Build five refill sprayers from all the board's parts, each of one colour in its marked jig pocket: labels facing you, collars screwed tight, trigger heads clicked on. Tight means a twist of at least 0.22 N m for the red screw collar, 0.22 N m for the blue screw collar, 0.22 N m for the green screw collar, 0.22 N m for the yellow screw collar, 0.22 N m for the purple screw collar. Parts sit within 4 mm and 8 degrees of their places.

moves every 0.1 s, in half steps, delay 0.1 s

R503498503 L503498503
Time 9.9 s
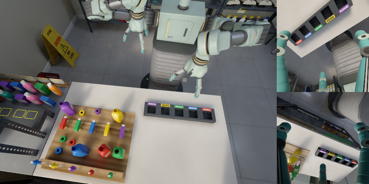C561 R496642413500600500598500480142t500418647i571541647m429541647e438611440 L558644344500600500402500520142t500582647i571459647m429459647e618600377

R503492503 L503494503
R503480501e501484497 L503482503e495486497
R503462501e501466497 L503462503e495468497
R504444501e501448497 L503442501e494450500
R505430503e504438499 L503430503e492440502
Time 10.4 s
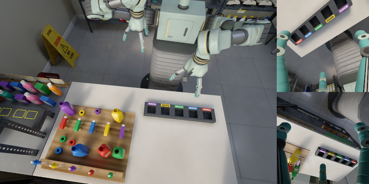C561 R496640413500600500598500480142t500418647i571541647m429541647e438608440 L558642344500600500402500520142t500582647i571459647m429459647e618598377

R503434503e504440499 L503434503e492442502
R503438503e502444499 L503440503e494446500
R503444503e501446497 L503444501e495448497
R503442501e501444497 L503442501e495446497
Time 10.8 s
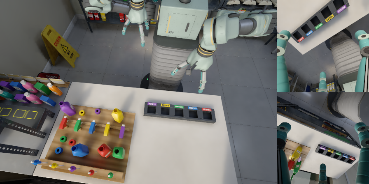C561 R496630414500600500598500480142t500418647i571541647m429541647e438599440 L558632344500600500402500520142t500582647i571459647m429459647e618588378

R503442501e501444497 L503442501e495446497
R503446503e499448496 L503446503e497448497
R503458503e496458495 L503458503e500458494
hold
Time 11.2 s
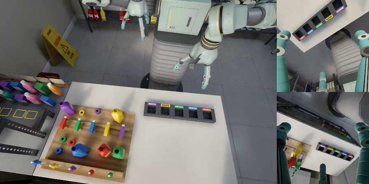C561 R496620413500600500598500480142t500418647i571541647m429541647e438587440 L557621344500600500402500520142t500582647i571459647m429459647e618577377

hold
hold
hold
hold
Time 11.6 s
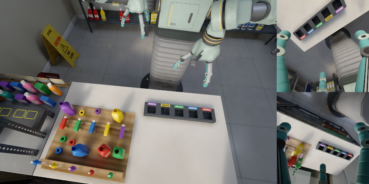C561 R496618413500600500598500480142t500418647i571541647m429541647e437586440 L557620344500600500402500520142t500582647i571459647m429459647e618576377

hold
hold
B500499503
B501495509
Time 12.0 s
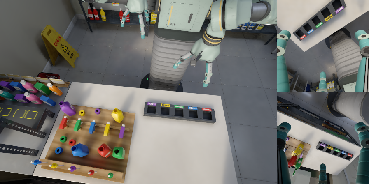C561 R496618414500600500598500480142t500418647i571541647m429541647e437586440 L557620344500600500402500520142t500582647i571459647m429459647e618576377

B501490519
B502485530
B503481540
B504476548
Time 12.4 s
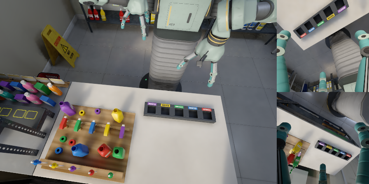C561 R496618409500600500599500486142t500418647i571541647m429541647e436586434 L562620344500600500401500514142t500582647i571459647m429459647e619576380

B505472556
B505469564
B506466571
B507463576
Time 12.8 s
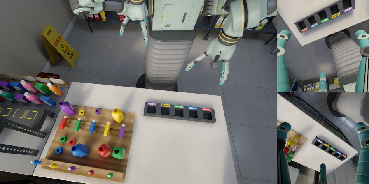C561 R496618398500600500600500503142t500418647i571541647m429541647e433586414 L572620344500600500400500497142t500582647i571459647m429459647e623576389

B508461581
B508460584
B508459585
B508459585
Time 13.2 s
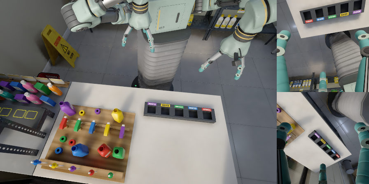C561 R500618383500600500597500526142t500418647i571541647m429541647e435586385 L586620348500600500403500474142t500582647i571459647m429459647e625576403

B508459585
B508460583
B507461580
B507463575
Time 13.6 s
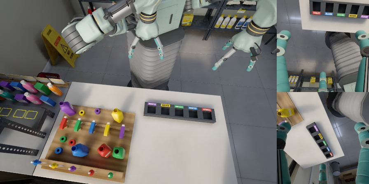C561 R507618369500600500588500548142t500418647i571541647m429541647e444586355 L599620356500600500412500452142t500582647i571459647m429459647e624576419

L502498505 B506466570
B506470563
B505473556
B504477547
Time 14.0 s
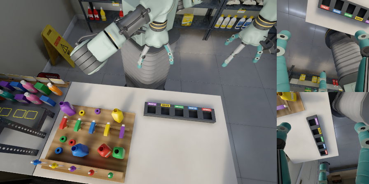C561 R515618359500600500577499564142t500418647i571541647m429541647e457586332 L608620364500600500423500436142t500582647i571459647m429459647e621576431

B502481538
B502486528
B501491519
hold
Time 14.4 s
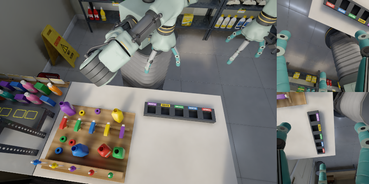C561 R520618355500600500570500572142t500418647i571541647m429541647e466586320 L612620369500600500430500428142t500582647i571459647m429459647e617576438

hold
hold
B500500500 E493500
E471498
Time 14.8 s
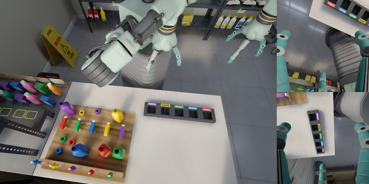C561 R521618355500600500569500572142t500418647i571541647m429541647e468586319 L613620370500600500431500428142t500582647i571459647m429459647e617575439

E438496
E405493
E383492
E380491
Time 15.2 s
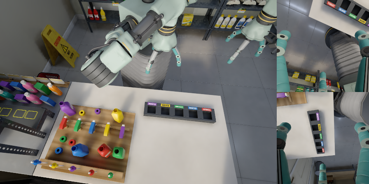C561 R521618354500600500569500572142t500418647i571541647m429541647e467586319 L613620369500600500431500428142t500582647i571459647m429459647e617575439

E397493
E431495
hold
hold
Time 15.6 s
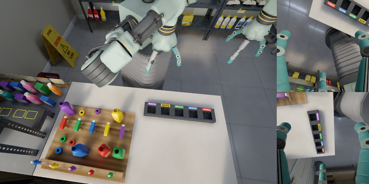C561 R521618355500600500569500572142t500418647i571541647m429541647e467586319 L613620370500600500431500428142t500582647i571459647m429459647e617575439

hold
hold
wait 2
R480514482500496500500t500502500i498499500m502499500 L500498510
R461530457500492500500t500511500i491495500m509495500 L502498516
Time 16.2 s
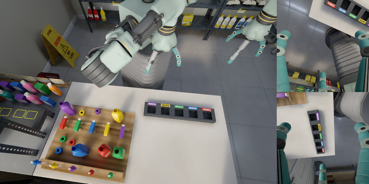C561 R521618354500600500569500572142t500418647i571541647m429541647e467586319 L613620370500600500431500428142t500582647i571459647m429459647e617575439

R435552427500488500500t500512500i490494500m510494500 L504498526
R417566409500486500500t500510500i491495500m509495500 L503496536
R405576397500484500500t500507499i491495499m509495499 L507496548
R401580393498484500500t500506500i491495500m509495500 L511496558
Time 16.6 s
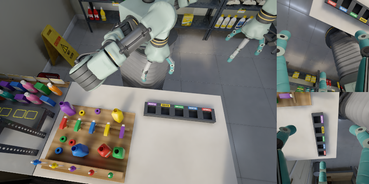C561 R513625345500600501565499576124t500430647i561535647m439535647e453593319 L613620373500600500431500428142t500582647i571459647m429459647e618575442

R402580391498482500500t500505500i491495500m509495500 L515498566
R404580391498482500500t500506500i490494500m510494500 L517498572
R404580389498482502500t500507500i490494500m510494500 L519498576
R402580389498482502500t500508500i490494500m510494500 L517498576
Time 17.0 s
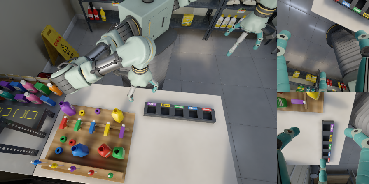C561 R497638326501600501557499582103t500437647i550529647m450529647e432606324 L615620382500600500431500428142t500582647i571459647m429459647e623575451

R400580387498482502500t500508500i490494500m510494500 L517500576
R400582387498482500500t500508500i490494500m510494500 L515500576
R400582387496482500500t500508500i490494500m511494500 L515498572
R400580387496482500500t500508500i491495500m509495500 L515498568
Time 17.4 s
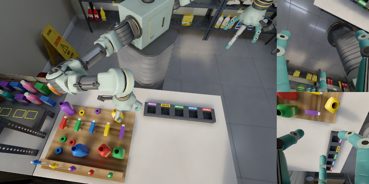C561 R481652308500600502549498587078t500447647i538522647m462522647e419617331 L618620394500600500431500428142t500582647i571459647m429459647e627576462

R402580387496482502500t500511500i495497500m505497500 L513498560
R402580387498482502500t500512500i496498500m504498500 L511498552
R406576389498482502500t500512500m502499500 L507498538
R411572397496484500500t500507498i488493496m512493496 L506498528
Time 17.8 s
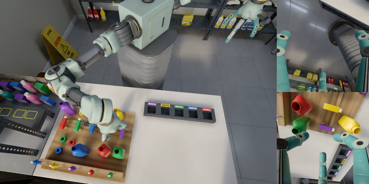C561 R465666289500600501539499592057t500459647i530517647m470517647e414622335 L620620404500600500431500428142t500582647i571459647m429459647e629577472

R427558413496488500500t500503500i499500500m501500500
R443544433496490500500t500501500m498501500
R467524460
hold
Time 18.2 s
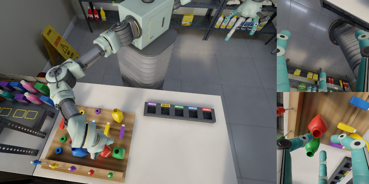C561 R451677274500600501532499595047t500466646i526515646m474515646e415622334 L621620407500600500431500428142t500582647i571459647m429459647e630577475

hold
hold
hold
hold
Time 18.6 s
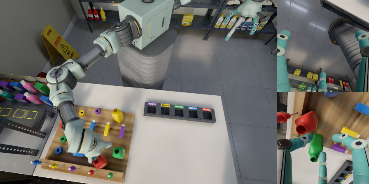C561 R450678271500600500530500595050t500467646i528517647m471517646e416622333 L621620407500600500431500428142t500582647i571459647m429459647e630577475

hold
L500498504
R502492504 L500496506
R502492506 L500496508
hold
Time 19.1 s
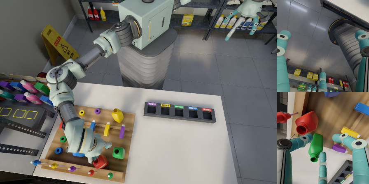C561 R450678271500600500530500595050t500467646i528517647m471517646e416622333 L621620407500600500431500428142t500582647i571459647m429459647e630577475

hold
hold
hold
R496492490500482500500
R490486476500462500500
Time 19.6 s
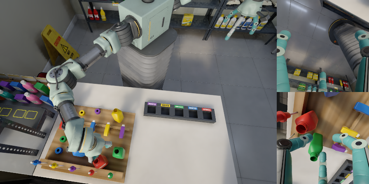C561 R450678271500600500530500595050t500467646i528517647m471517646e416622334 L621619407500600500431500428142t500582647i571459647m429459647e630577476

R487478458500438500500
R481474448500424500500
R481476442498418500500
R481484446498422500500
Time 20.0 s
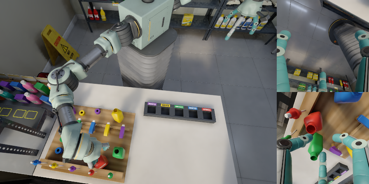C561 R448676265500600500503500600050t500467646i528517647m471517646e420620330 L621619407500600500431500428142t500582647i571459647m429459647e630577475

R487506460498438500500
R490524476500460500500
R494526490
R496516498498492500500
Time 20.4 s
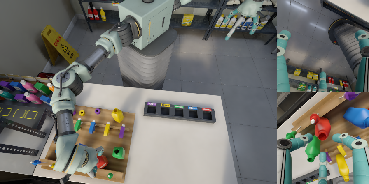C561 R445676257500600500466500594050t500467646i528517647m471517646e426619326 L621620407500600500431500428142t500582647i571459647m429459647e630577476

hold
hold
hold
R502496504500476502500
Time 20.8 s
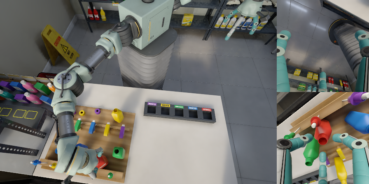C561 R445678257500600500463500593050t500467646i528517647m471517646e426619326 L621619407500600500431500428142t500582647i571459647m429459647e630577476

R502496504500452502500
R502494504500426502500
R502494504500412500500
R502494504500416500500
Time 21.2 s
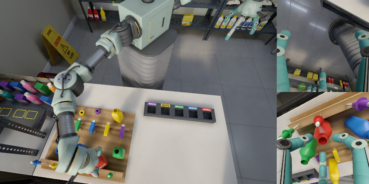C561 R445678257500600500445500583050t500467646i528517647m471517646e427619325 L621619407500600500431500428142t500582647i571459647m429459647e630577476

R502496506500430500500
R502496504500456500500
hold
R500496504500492500500
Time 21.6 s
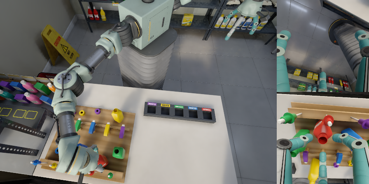C561 R445678257500600500416500554050t500467646i528517647m471517646e427619325 L621619407500600500431500428142t500582647i571459647m429459647e630577476

hold
hold
hold
hold
R500506502500522500500t500504500i496497500m503498500
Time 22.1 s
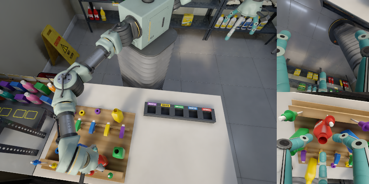C561 R445678257499600500414500551050t500467646i528517647m471517646e427619325 L621619407500600500431500428142t500582647i571459647m429459647e630577476

R500518502500542500500t500512500i489494500m510494500
R502526502500548498500i489493500
R502528502500538498500t500512500i489493500m510494500
R500522504500522500500t500505500i495497499
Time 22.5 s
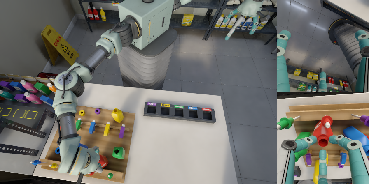C561 R446682257500600500425500566030t500477646i519511647m479512646e427620325 L621619407500600500431500428142t500582647i571459647m429459647e630577476

R500514504t500505500i496498499m504498500
R500506504498504500500t500501500i498499499m501500500
R500502504t500504498i494496497m505497497
Rt500507497i489493495m510494495
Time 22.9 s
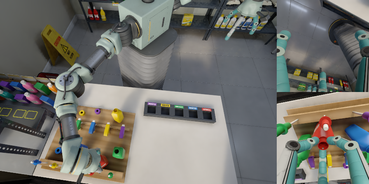C561 R446684257500600500430500572022t500482647i516509647m482510647e427620325 L621619407500600500431500428142t500582647i571459647m429459647e630577476

Rt500509495i487492493m513493493
Rt500508496i487493494m512494494
hold
hold
R500464504
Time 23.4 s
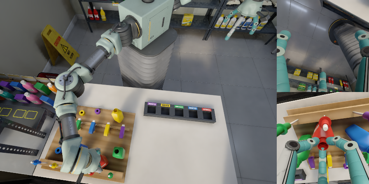C561 R446685257500600500430500572019t500483646i514508646m484509646e427621325 L621619407500600500431500428142t500582647i571459647m429459647e630577475

R500428504
R500380502500500500500
R502350504e520452492
R512332506500496500500e532436486
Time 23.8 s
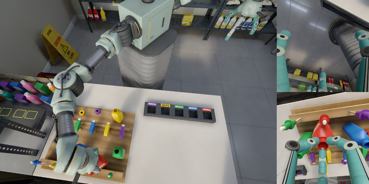C561 R445673257500600500430500572019t500483646i515508646m484509646e427619326 L621619407500600500431500428142t500582647i571459647m429459647e630577476

R528330510500490500500
R562346515500476500500
R598372521500462502500
R634412526500448502500
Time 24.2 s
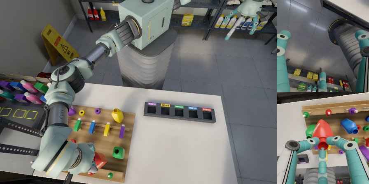C561 R451648258501600499425501566019t500483646i515508646m484509646e431609324 L621619407500600500431500428142t500582647i571459647m429459647e630577476

R656450532500440502500
R668478534502436500500
R670492536502434500500
R670500536500432500500i487493493m512496495
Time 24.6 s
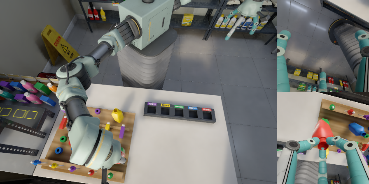C561 R476639262500600500407500538019t500483646i515508646m484509646e440601321 L621619407500600500431500428142t500582647i571459647m429459647e630577476

R671502538500432498500
R669504542500432498500
R669506546500432498500
R667510552500432498500
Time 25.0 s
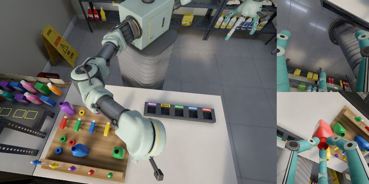C561 R504640267500600500400500500019t500483646i515508646m484509646e454599317 L621619407500600500431500428142t500582647i571459647m429459647e630577476

R665512558500432500500
R663516566500432498500
R659518572500432498500
R655522576500432498500
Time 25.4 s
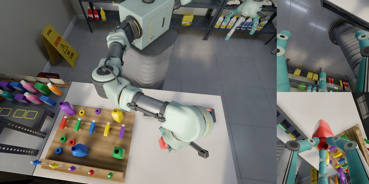C561 R531643276500600500407500462019t500483646i515508646m484509646e471597315 L621619407500600500431500428142t500582647i571459647m429459647e629577476

R653526582500432500500e622514508
R649528586500434500500e622516514
R647532592500434498500e624522518
R643534596500434498500
